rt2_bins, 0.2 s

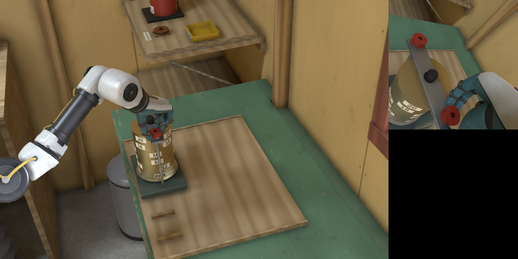R 506 -414 1029, -1 -1 -100, 98 20 -1, 29, tips 14 25 124, 24 69 125, 7 69 125, -10 40 64, -22 40 58. Base. Camera -99 -1299 1820, 52 61 -60, 73 -68 -7

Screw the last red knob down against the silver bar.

0 128 128 128 128 129 202 180 128 128 128 128 128 128 128 128 128 128 128 129 129 127 129 128 128 128
